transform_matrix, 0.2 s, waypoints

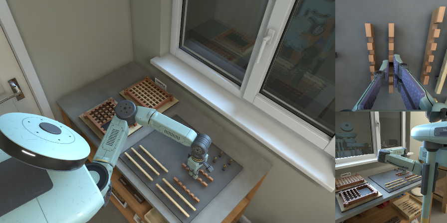R 681 -96 41, 0 0 -100, -99 -14 0, 9. Base. Camera 141 -542 1250, 41 52 -75, 81 -58 4
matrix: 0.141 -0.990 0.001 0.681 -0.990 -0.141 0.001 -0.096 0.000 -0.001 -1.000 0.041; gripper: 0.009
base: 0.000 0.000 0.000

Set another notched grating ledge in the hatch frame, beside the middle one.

matrix: 0.141 -0.990 0.002 0.679 -0.990 -0.141 0.001 -0.092 -0.001 -0.002 -1.000 0.063; gripper: 0.000
